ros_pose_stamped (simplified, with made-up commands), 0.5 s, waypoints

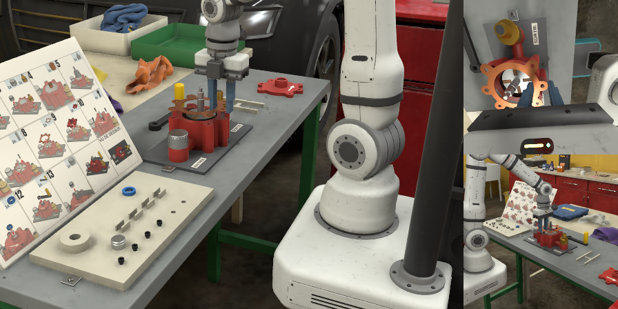R 405 -113 87, 0 0 -100, -100 0 0, 29. Camera -94 989 558, 35 -83 -44, -92 -40 1
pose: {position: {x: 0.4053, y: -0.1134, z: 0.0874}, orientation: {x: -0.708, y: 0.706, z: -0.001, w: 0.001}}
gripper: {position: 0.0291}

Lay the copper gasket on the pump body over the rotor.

pose: {position: {x: 0.4050, y: -0.1141, z: 0.0743}, orientation: {x: -0.708, y: 0.706, z: 0.000, w: 0.002}}
gripper: {position: 0.0002}
